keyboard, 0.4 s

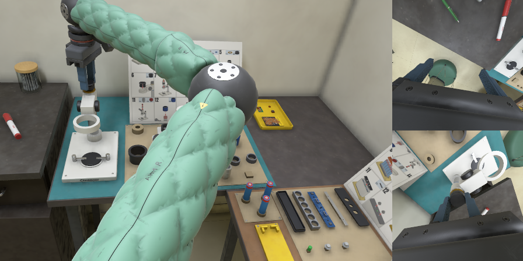R -272 461 826, 0 100 -1, -21 -1 -98, 34. L -581 425 594, 0 100 0, 90 0 44, 110. Camera 680, 6 59 81, 100 -10 0

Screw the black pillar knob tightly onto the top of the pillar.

R> z12
